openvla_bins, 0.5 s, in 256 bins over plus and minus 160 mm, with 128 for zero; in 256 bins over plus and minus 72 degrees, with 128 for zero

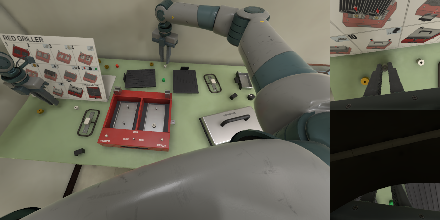R 0 -304 781, 0 49 87, 90 38 -21, 30. L -571 -40 650, 0 48 88, 100 6 -3, 17. Base. Camera 589, 0 -48 -87

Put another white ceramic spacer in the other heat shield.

128 128 128 128 128 128 61 209 139 99 128 128 128 19 128 128 128
